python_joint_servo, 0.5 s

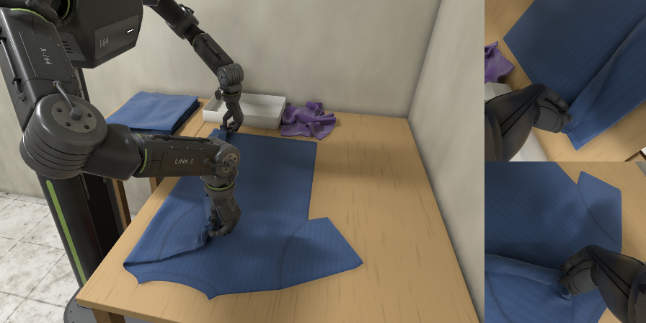R joints 52 44 -91 94 57 -65 58, 403 -184 41, -58 0 -82, 82 0 -58, 0, tips 12 40 101, 19 48 106, 4 49 105, -10 42 102, -24 44 92. L joints 0 61 -40 109 45 -66 39, 289 311 30, -57 0 -82, -82 0 57, 0, tips 14 -39 102, 17 -50 105, 3 -47 105, -10 -43 102, -24 -44 92. Torso joints 863. Base. Camera 611 -768 612, -19 82 -54, 97 23 0
right.servo_j([0.910, 0.764, -1.588, 1.639, 0.994, -1.134, 1.016])
right.gripper.move(0.000)
right.move_thumb(0.012, 0.040, 0.101)
right.move_index(0.019, 0.048, 0.106)
right.move_middle(0.004, 0.049, 0.105)
right.move_ring(-0.010, 0.042, 0.102)
right.move_little(-0.024, 0.044, 0.092)
left.servo_j([-0.008, 1.071, -0.695, 1.911, 0.779, -1.156, 0.684])
left.gripper.move(0.000)
left.move_thumb(0.014, -0.039, 0.102)
left.move_index(0.017, -0.050, 0.105)
left.move_middle(0.003, -0.047, 0.105)
left.move_ring(-0.010, -0.043, 0.102)
left.move_little(-0.024, -0.044, 0.092)
torso.move(0.863)
base.move(0.000, 0.000, 0.000)

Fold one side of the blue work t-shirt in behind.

right.servo_j([0.887, 0.740, -1.591, 1.587, 0.979, -1.102, 1.004])
right.move_thumb(0.019, 0.069, 0.080)
right.move_index(0.016, 0.025, 0.093)
right.move_middle(0.004, 0.036, 0.099)
right.move_little(-0.023, 0.044, 0.092)
left.servo_j([-0.007, 1.063, -0.699, 1.896, 0.774, -1.148, 0.678])
left.move_thumb(0.018, -0.071, 0.080)
left.move_index(0.016, -0.027, 0.094)
left.move_middle(0.004, -0.037, 0.099)
left.move_little(-0.023, -0.044, 0.092)
